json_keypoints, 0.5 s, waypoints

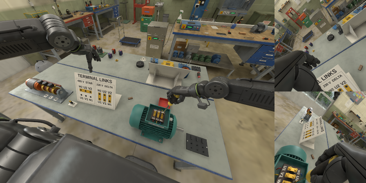R 450 -60 395, -3 11 -99, 34 94 10, 21, tips 13 21 104, 18 52 104, 4 57 104, -11 49 101, -23 52 92. L 442 370 528, 0 0 -100, -98 -21 0, 81, tips 13 10 103, 18 -89 104, 3 -90 105, -11 -90 102, -24 -88 86. Base. Camera 125 27 802, 61 21 -76, 33 -94 0
{"right": {"points": [453.9, -73.7, 513.7, 443.5, -78.9, 392.5, 457.4, -40.9, 396.5], "thumb": [12.6, 21.2, 103.9], "index": [17.7, 52.4, 104.4], "middle": [3.9, 56.5, 104.5], "ring": [-11.1, 49.4, 101.4], "little": [-22.8, 51.9, 91.8]}, "left": {"points": [442.6, 370.2, 647.6, 393.3, 359.6, 527.6, 491.7, 380.6, 527.5], "thumb": [12.6, 10.4, 103.3], "index": [17.7, -89.0, 104.3], "middle": [3.4, -89.5, 105.3], "ring": [-10.5, -90.1, 102.1], "little": [-23.7, -87.9, 85.7]}, "base": [0.0, 0.0, 0.000]}

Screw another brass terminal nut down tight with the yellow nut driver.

{"right": {"points": [454.1, -73.7, 511.8, 442.4, -70.1, 391.7, 458.8, -49.8, 393.6], "thumb": [14.2, 48.2, 94.0], "index": [16.7, 42.2, 101.3], "middle": [4.8, 43.4, 99.4], "ring": [-10.9, 48.0, 101.9], "little": [-22.8, 52.8, 91.8]}, "left": {"points": [443.6, 369.3, 647.7, 394.2, 358.7, 527.8, 492.6, 379.8, 527.6]}, "base": [-0.6, 0.1, 0.000]}
